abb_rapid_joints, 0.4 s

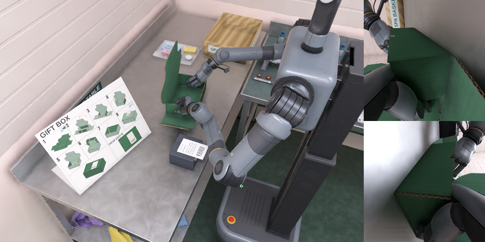R joints -5 46 -16 108 75 -38 -102, 541 -261 32, 73 -1 -69, 0 100 -1, 9, tips 17 36 122, 25 60 124, 6 63 124, -14 63 121. L joints 20 29 -65 95 -18 -28 -8, 536 -40 33, 79 5 -61, -6 100 1, 0, tips 15 -40 122, 24 -55 124, 6 -52 124, -13 -50 120. Torso joints 739. Base. Camera 127 924 1099, 25 -63 -74, -93 -37 0
T_ROB_R: MoveAbsJ [-4.9,46.1,-16.1,107.5,75.2,-37.7,-102.0], vmax, fine, tool0;
T_ROB_R: g_MoveTo 8.5;
T_ROB_R: Set_thumb [16.8,36.3,122.1];
T_ROB_R: Set_index [24.7,59.9,123.9];
T_ROB_R: Set_middle [5.6,62.7,124.0];
T_ROB_R: Set_ring [-14.0,63.2,120.6];
T_ROB_L: MoveAbsJ [20.4,28.9,-64.9,94.9,-17.7,-27.9,-8.4], vmax, fine, tool0;
T_ROB_L: g_MoveTo 0.0;
T_ROB_L: Set_thumb [15.4,-40.2,122.4];
T_ROB_L: Set_index [24.2,-54.7,124.5];
T_ROB_L: Set_middle [5.6,-52.0,124.4];
T_ROB_L: Set_ring [-12.9,-50.3,120.4];
Set_torso [739.1];
Set_base [0.0,0.0,0.0];

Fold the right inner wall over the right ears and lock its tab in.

T_ROB_R: MoveAbsJ [-3.8,44.6,-17.0,103.4,78.3,-36.5,-107.6], vmax, fine, tool0;
T_ROB_R: g_MoveTo 0.0;
T_ROB_R: Set_thumb [19.9,61.1,111.1];
T_ROB_R: Set_index [23.7,43.2,118.3];
T_ROB_R: Set_middle [5.6,54.7,121.0];
T_ROB_R: Set_ring [-14.1,60.6,119.6];
T_ROB_L: MoveAbsJ [19.4,28.1,-64.2,92.3,-20.2,-24.6,-8.5], vmax, fine, tool0;
T_ROB_L: Set_thumb [19.9,-74.2,104.4];
T_ROB_L: Set_index [22.2,-32.2,112.9];
T_ROB_L: Set_middle [5.6,-41.2,118.5];
T_ROB_L: Set_ring [-12.9,-49.3,120.1];
Set_base [0.0,0.0,-0.1];
